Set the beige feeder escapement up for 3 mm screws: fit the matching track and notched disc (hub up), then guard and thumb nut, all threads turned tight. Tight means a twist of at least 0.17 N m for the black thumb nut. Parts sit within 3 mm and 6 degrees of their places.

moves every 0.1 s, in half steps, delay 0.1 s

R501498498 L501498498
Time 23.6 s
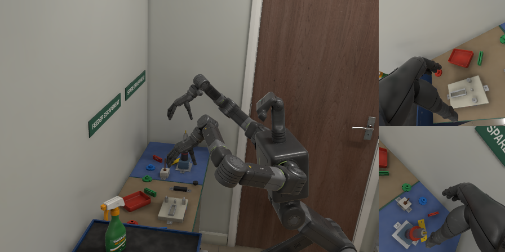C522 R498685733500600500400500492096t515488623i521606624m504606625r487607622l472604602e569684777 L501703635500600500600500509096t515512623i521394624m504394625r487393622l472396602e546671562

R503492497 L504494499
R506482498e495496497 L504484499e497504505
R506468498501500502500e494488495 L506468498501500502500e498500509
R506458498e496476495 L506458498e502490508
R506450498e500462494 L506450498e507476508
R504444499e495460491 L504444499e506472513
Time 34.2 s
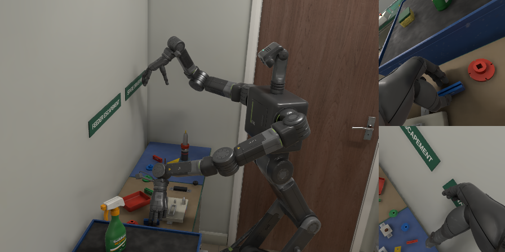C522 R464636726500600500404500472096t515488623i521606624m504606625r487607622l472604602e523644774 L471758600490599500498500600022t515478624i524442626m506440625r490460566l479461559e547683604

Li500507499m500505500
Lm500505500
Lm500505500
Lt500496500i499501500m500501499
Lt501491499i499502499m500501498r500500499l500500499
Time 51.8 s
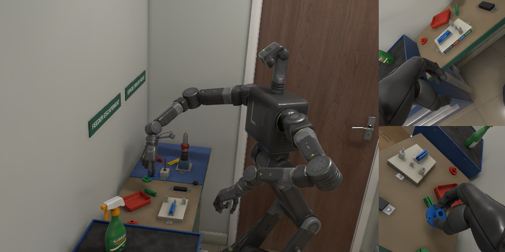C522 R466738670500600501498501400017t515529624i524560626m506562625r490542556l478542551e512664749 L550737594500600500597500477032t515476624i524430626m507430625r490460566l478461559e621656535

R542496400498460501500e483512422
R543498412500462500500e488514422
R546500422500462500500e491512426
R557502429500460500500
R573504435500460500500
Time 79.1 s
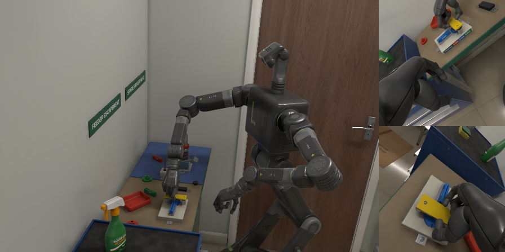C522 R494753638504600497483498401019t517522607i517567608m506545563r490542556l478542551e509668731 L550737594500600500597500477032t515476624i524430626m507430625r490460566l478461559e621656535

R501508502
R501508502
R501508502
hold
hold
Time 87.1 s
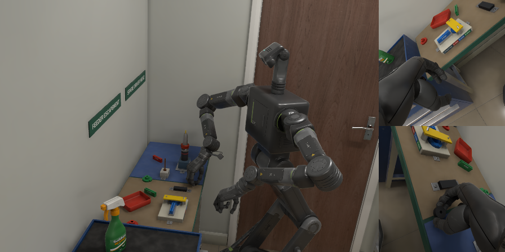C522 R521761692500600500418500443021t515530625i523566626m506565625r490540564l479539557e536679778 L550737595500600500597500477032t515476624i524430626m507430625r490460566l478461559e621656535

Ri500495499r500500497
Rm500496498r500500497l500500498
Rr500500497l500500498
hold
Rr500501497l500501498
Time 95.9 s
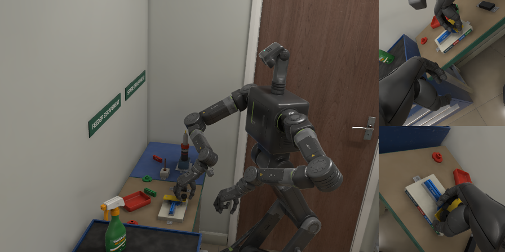C522 R508747634500600500403500476031t515525624i524569625m507572626r490541566l479539560e517687719 L550737594500600500597500477032t515476624i524430626m507430625r490460566l478461559e621656535

R482502553
R473500535m499493499
R471500502i498495499m500498500
R478498469
R499498452m500501500
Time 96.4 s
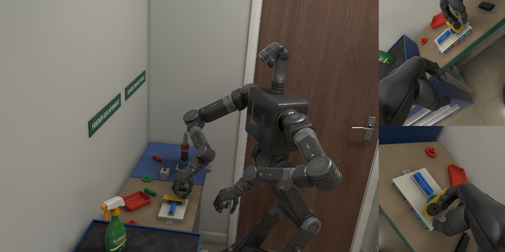C522 R503747640500600500403500477031t515524625i524569625m506569625r490541566l479539560e516686723 L550737595500600500597500476032t515476624i524430626m507430625r490460566l478461559e621656535

R518496453
R530498475t504506499
R533498505t503504499e503504495
R521500538t501501500e497498526
R503498553t500499500
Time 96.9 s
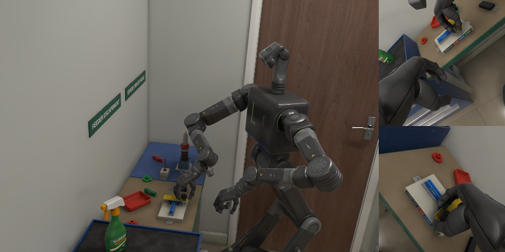C522 R508747634500600500403500476031t516525624i523569625m507573626r490541566l479539560e517687719 L550737594500600500597500477032t515476624i524430626m507430625r490460566l478461559e621656535

R483502551m499494499
R473502535m499493498
R471500502i499494499m500498499
R479498471i500498500
R499498452
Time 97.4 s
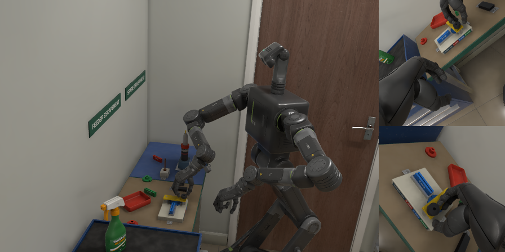C522 R503747640500600500403500477030t515524624i523569625m506569625r490541566l479539560e516686723 L550737595500600500597500476032t515476624i524430626m507430625r490460566l478461559e621656535

R518496453i500501500e504502451
R530496475t504506500m500501501e504504470
R532498503e503506495
R521500536t501501500e500504527
R503498553
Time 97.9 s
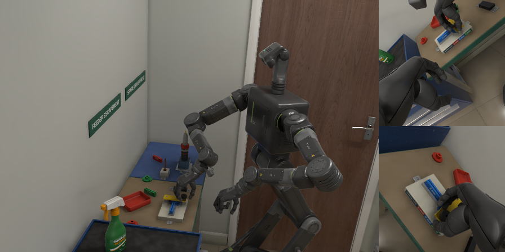C522 R508747634500600500403500477032t515525624i523570625m507573626r490541566l479539560e517687719 L550737594500600500597500477032t515476624i524430626m507430625r490460566l478461559e621656535

R482502553t500499500m499494498
R472502533m499493498
R471500500i499494499m500498499
R479498471i500498500
R499498452m500501500
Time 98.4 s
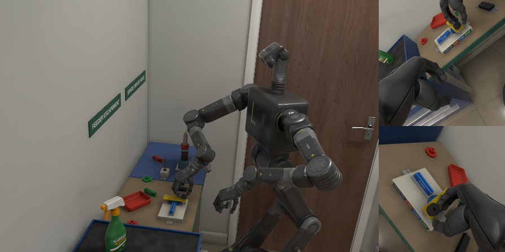C522 R503747640500600500403500477030t515524624i523569625m506569625r490541566l479539560e516686723 L550737595500600500597500476032t515476624i524430626m507430625r490460566l478461559e621656535

R518496453e504502451
R530496475t505506500e504504470
R534498503e503504495
R521500536
R502498551t499500500
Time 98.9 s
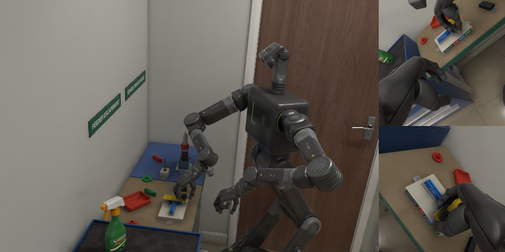C522 R508747634500600500403500477032t515524624i524569625m506573626r490541566l479539560e517687719 L550737594500600500597500477032t515476624i524430626m507430625r490460566l478461559e621656535

R482502553t500499500m500494499
R473502535m500493499
R471500502m500498500
R479498471
R499498452m500501500e500498450
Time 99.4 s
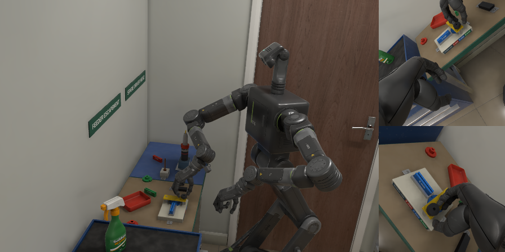C522 R503747640500600500403500477031t515524624i524570625m506569625r490541566l479539560e516686723 L550737595500600500597500476032t515476624i524430626m507430625r490460566l478461559e621656535

R518498453t501501500
R530498473t504505500
R534498503t503505500
R521498536t501501500
R503498553
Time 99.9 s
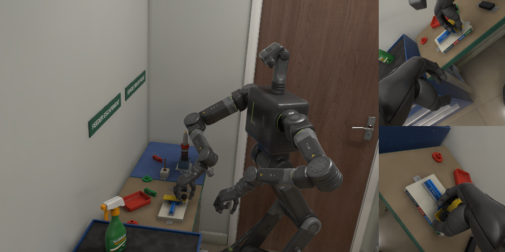C522 R508747634500600500403500476032t516525625i524569625m507572626r490541566l479539560e517687719 L550737594500600500597500477032t515476624i524430626m507430625r490460566l478461559e621656535

R482502553t499499500m499494499
R473502535m499493499e493486527
R471500502i499495499m500498499
R478498473
R502498472m500501500
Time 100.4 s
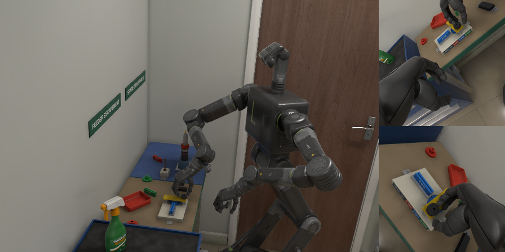C522 R503747640500600500403500477030t515524625i524569625m506569625r490541566l479539560e516685723 L550737595500600500597500476032t515476624i524430626m507430625r490460566l478461559e621656535

R521496486i500501500
R520498496t505504499
R509498502
Rt501501500
hold
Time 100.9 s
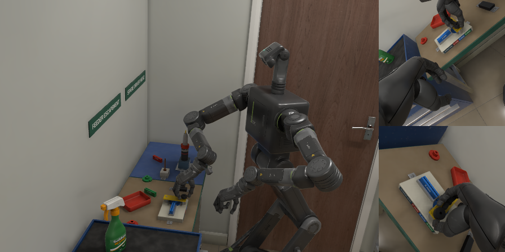C522 R505747637500600500403500477030t516525624i524570625m506570625r490541566l479539560e516686721 L550737594500600500597500477032t515476624i524430626m507430625r490460566l478461559e621656535

Rt499499500
R501500502t499504500i500496500m500495500
R501502502
Rt500504500i500496500m500495500
Rt500499500i500496500m500499500
R501500502500508500500i500496500
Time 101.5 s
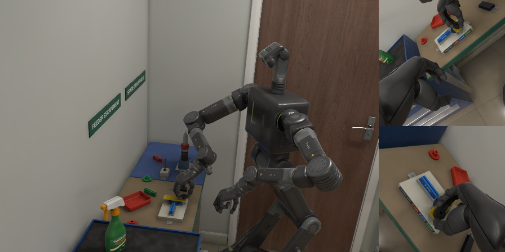C522 R505748637500600500403500477024t515527624i524566625m506565626r490541566l479539560e516687721 L550737594500600500597500477032t515476624i524430626m507430625r490460566l478461559e621656535

R501500502500522500500t501507498i499498499m500496498
R501500504500530500500t502521494i498492497m500490496r500500498l500500498
R501500504500534500500t503527491i498489496m499487495r500500497l500500497e508512471
R501498502500536500500t503524492l501500497
R501498502500534500500i499488496r500500497l501500497
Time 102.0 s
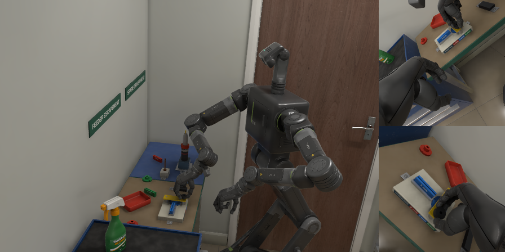C522 R505748637500600500400500498020t515529624i524565625m506564625r490540563l479539557e518690715 L550737594500600500597500477032t515476624i524430626m507430625r490460566l478461559e621656535

R501498502500534500500t502523492r500500497
R501498502500534500500l500500498
R501498502500534500500i498489497r500500497l500500498
R501498502500534500500
R501498502500534500500t501525491r500501497l500501498e512506469
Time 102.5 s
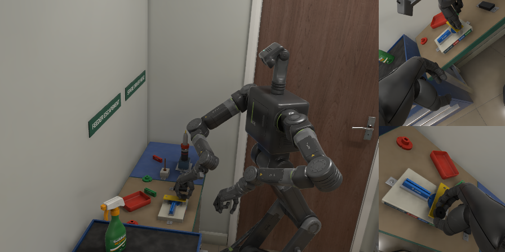C522 R505748637500600500404500528020t515529624i524564625m506564625r491540559l479539554e522693708 L550737594500600500597500477032t515476624i524430626m507430625r490460566l478461559e621656535

R501498502500536500500
R501498502500534500500
R501498504500534500500t502525491i498488496m500487495r499501499l500501499
R501498504500534500500
R501498504500534500500t502526490m500487494r499501499l500501499
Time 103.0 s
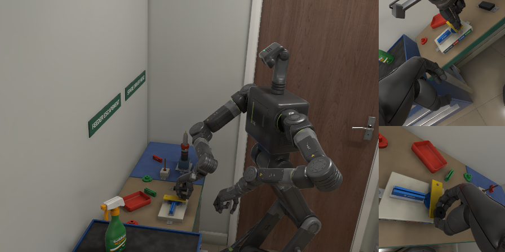C522 R505748637500600500417500556020t515530624i524564625m506564625r490541557l479541552e526695701 L550737594500600500597500477032t515476624i524430626m507430625r490460566l478461559e621656535

R501498502500534500500t503530488i497486495m500485493r500501499l500501499e504488470
R501498502500534500500t503532487i497485495m499484493e491470469
R499498502500536500500t503533485i497484494r500501499e485462469
R501498504500536500500e489466470
R501498504500526500500m500484492
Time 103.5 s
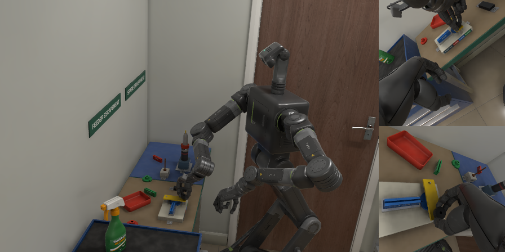C522 R505748637500600500438500578019t515530624i524564625m505563625r490543556l478542551e524690694 L550737594500600500597500477032t515476624i524430626m507430625r490460566l478461559e621656535

R501498504500512500500e499490488
R501498504500504500500
hold
hold
Rt502525491i498488496m500488495
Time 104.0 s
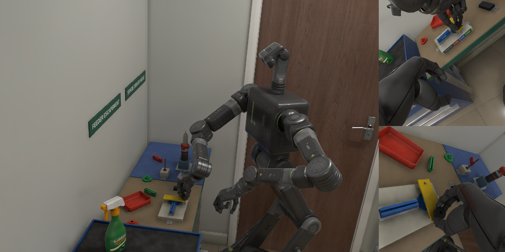C522 R505748637500600500445500584023t515527624i524565625m506565625r490543556l478542551e524688693 L550737594500600500597500477032t515476624i524430626m507430625r490460566l478461559e621656535

Rt501509498i499496499m500496499
Rt500499500i500501500m500501500
Rt500499500i500501500m500501500
Rt499499500i500502500m500502500
Rt499499500i500502500m500502500
Rt499497500i500504500m500503500
Rt499497499i500502500
Rr500499502l500499501
Rt500499500m500501500r500499504l500498504
R504498501500498500500m500501500r500498507l501497504
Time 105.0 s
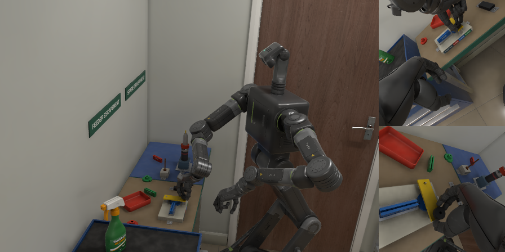C522 R505748637500600500445500584030t514524623i524569625m506568625r490542557l478541551e524688693 L550737594500600500597500477032t515476624i524430626m507430625r490460566l478461559e621656535

R524496495500488500500t501500501l501499505e498496499
R543496496500478500500i499501500r500500502e495494504
R534496525500474500500i499499500r500500502l500500502e483496534
R514498554499472498500i498493499r500500502l500500502e473496564
R469498542499472498500i499492499e471486556
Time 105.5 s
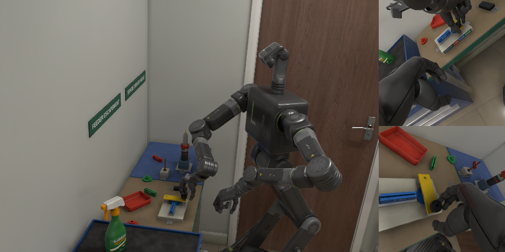C522 R511747640500600500434500575032t515524625i524572626m506569625r490541563l478539557e521688700 L550737594500600500597500477032t515476624i524430626m507430625r490460566l478461559e621656535

R433498507499472498500i500498500r500500502l501500502e477474521
R433498457500474500500e492472473
R458498427500474500500i500501500e507476444
R500496429499474502500t512508500
R539498462499474502500t509510499
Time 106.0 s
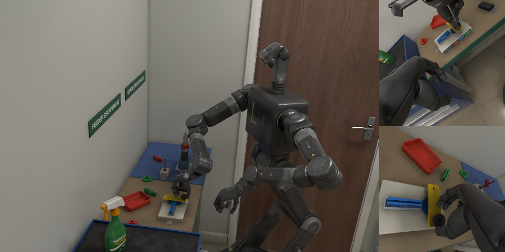C522 R500747634501600500418500557035t512520625i524569625m506569625r490541566l479539559e519682695 L550737594500600500597500477032t515476624i524430626m507430625r490460566l478461559e621656535

R563500517498472501500t502503500
R556498565498474501500t499500500
R528502588501474498500e471494586
R495502574501474498500t499499500m499490498e473480579
R458500529502474499500i497491499m500498499e479474543
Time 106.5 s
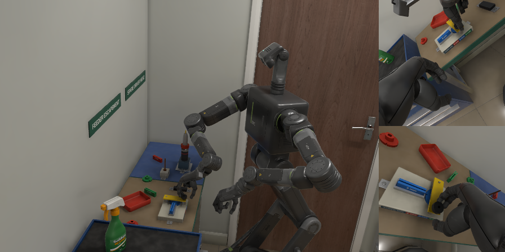C522 R509748642500600500406500535032t515525624i525573626m506570625r490541566l479539559e515681710 L549737595500600500597500476032t515476624i524430626m507430625r490460566l478461559e621656535

R440498474500472500500i500498500e489476499
R460498428500472500500m500501500e500484458
R496498420500476500500i500501500e509492445
R517496460498484501500t512505500
R528494511t519508502
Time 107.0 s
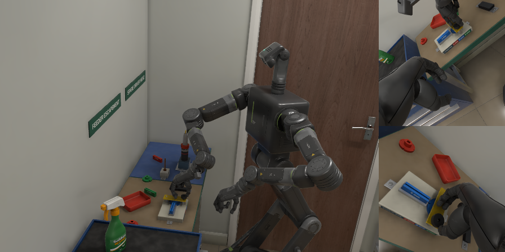C522 R502748635500600501401500513036t496518622i524569625m506570625r490541566l479539559e514678706 L550737595500600500597500476032t515476624i524430626m507430625r490460566l478461559e621656535

R520496527t521509501
R510500520t506503500
Rt500499500
Rt497498500
Rt497498500
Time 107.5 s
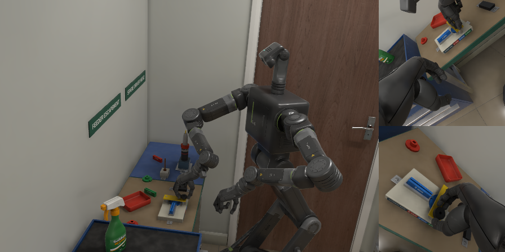C522 R505748637500600500401500512030t517525624i523569625m506570625r490541566l479539559e514679709 L550737594500600500597500477032t515476624i524430626m507430625r490460566l478461559e621656535

Rt498504500i500496500m500496500
Rt499504500
R501500502t500504500i500496500m500496500
Rt500499500i500496500m500496500
R501500502500508500500i500501500m500496500
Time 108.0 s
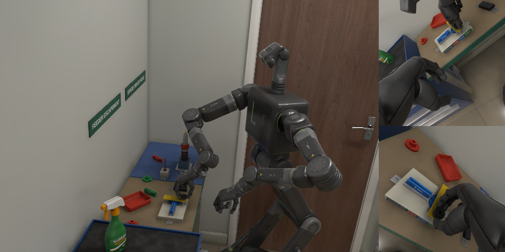C522 R505748637500600500401500512024t515527624i523566625m506565625r490541566l479539559e514679709 L550737594500600500597500477032t515476624i524430626m507430625r490460566l478461559e621656535

R501498502500520500500m500498500
R502500501500530500500t501514497i499494498m500495498r500500499l500500499
R502500501500534500500t502525492i499487496m500490495r500500497l500500497
R501498502500534500500t502517496i499491498m500493497e511510474
R501498502500534500500t504519494i499491497m499491496r500500497l501500497
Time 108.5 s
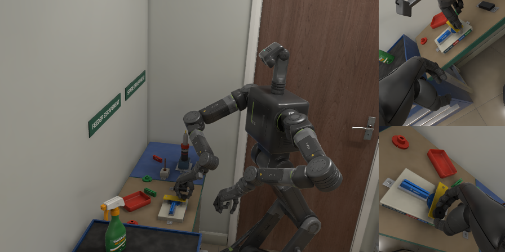C522 R505748638500600500405500532020t513529624i524564625m507564625r490541564l479539557e516682705 L550737594500600500597500477032t515476624i524430626m507430625r490460566l478461559e621656535

R501498502498534501500t505522493i498489497m499489495r500500497
R501498502500534500500t507526490i498488496m499487494l501501498
R501498502500536500500t509529489i497486496m499486494r500500497l500500498
R501498504500536500500t511532487i497485495m499484493l500500498
R501498504500530500500t513533486i497484494m499483492r500501497l500500498
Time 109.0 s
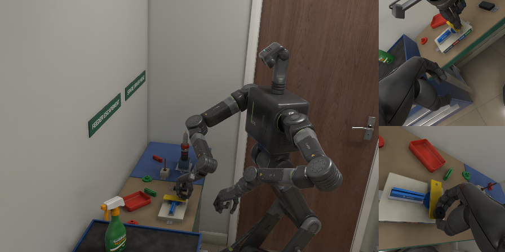C522 R505748637500600500419500559018t509530623i524563625m506563625r490540560l479539554e520685699 L550737594500600500597500477032t515476624i524430626m507430625r490460566l478461559e621656535

R501498504500522500500l500501498
R501498504500516500500t515533485
R501498504500514500500r499501499l500501499
R501498502500498500500
hold
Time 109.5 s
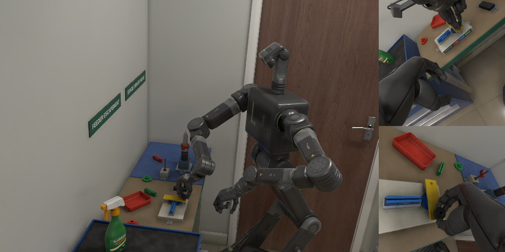C522 R505748637500600500430500571017t508531623i524563625m505563624r490542557l478541552e521686697 L550737594500600500597500477032t515476624i524430626m507430625r490460566l478461559e621656535

Rt517533486i497484494r500501499l500501499
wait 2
Rt513526491i497487496m501488495
Rt505509498i499496499m500496499
Rt500499500i500501500m499500500
R501498502i500501500m499501500
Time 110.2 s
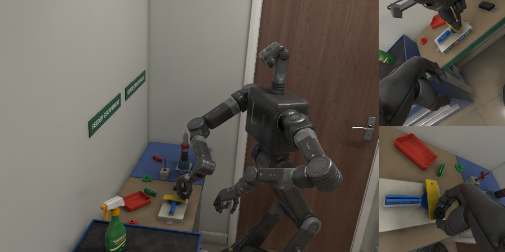C522 R505748637500600500427500568020t508529624i524563625m505564625r490543556l478542551e521686697 L550737594500600500597500477032t515476624i524430626m507430625r490460566l478461559e621656535

Rt501499500i500502500m500501500
Rt501499500i500503500m500502500
Rt503494500i500506500m500505500r500499502l500499501
Rt505489500i500510500m500509500l500498504
Rt505492500i499507500m501507500r500498506l501497504
Rt504497500m501504500r500499504l501499505
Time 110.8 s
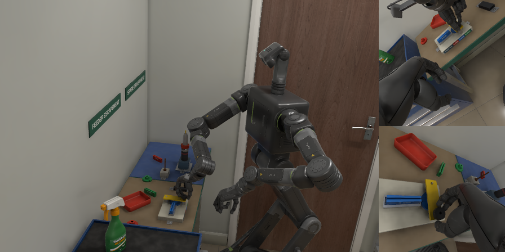C522 R505748637500600500427500569037t512520624i524573625m505572625r490542558l478540553e521686697 L550737594500600500597500477032t515476624i524430626m507430625r490460566l478461559e621656535

Rt502500501
Rt501501501r500500502l501499502
Rr500500502l500500502
R501496502r500500502l500500502
R501492502r500500502
R501476502r500500502l501500501
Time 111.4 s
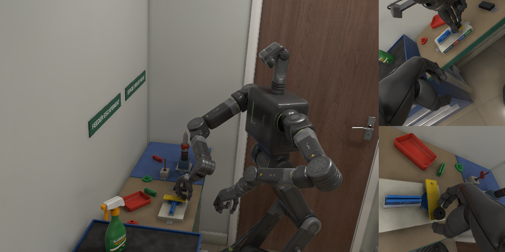C522 R505747637500600500427500569040t515519625i523574625m506574625r490541564l478539558e521686697 L550737594500600500597500477032t515476624i524430626m507430625r490460566l478461559e621656535

R501458504
R501438504r500500501e477458500
R501426502e470436496
R501428502e474436495
R501442502e482448495
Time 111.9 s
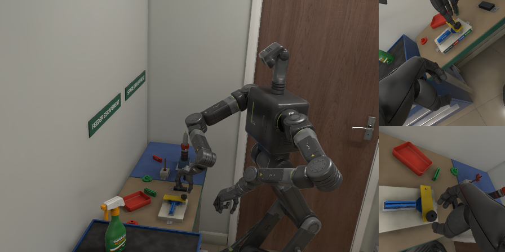C522 R505734637500600499427500569040t515519625i523574625m506574625r490541566l479539559e516675697 L550737594500600500597500477032t515476624i524430626m507430625r490460566l478461559e621656535

R501464504e489468497
hold
hold
hold
hold
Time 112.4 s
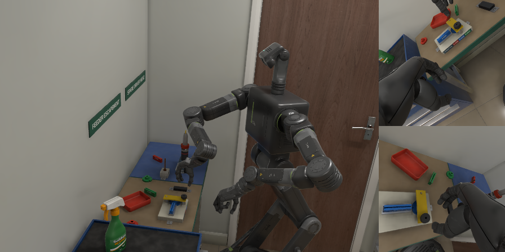C522 R505728638500600500427500569040t515519625i523574625m506574625r490541566l479539559e514671697 L550737594500600500597500477032t515476624i524430626m507430625r490460566l478461559e621656535

hold
R501498502
hold
hold
hold
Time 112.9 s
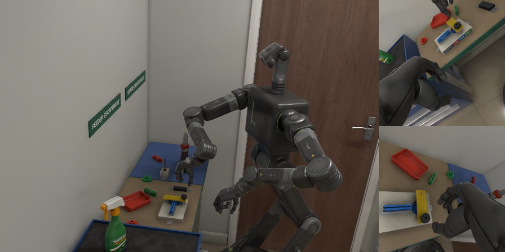C522 R505728637500600500427500569040t515519625i523574625m506574625r490541566l479539559e514671697 L550737594500600500597500477032t515476624i524430626m507430625r490460566l478461559e621656535

R501498502
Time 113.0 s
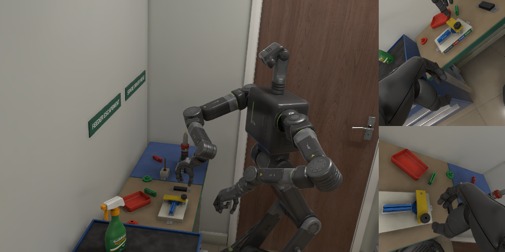C522 R505728637500600500427500569040t515519625i523574625m506574625r490541566l479539559e514671697 L550737594500600500597500477032t515476624i524430626m507430625r490460566l478461559e621656535

done
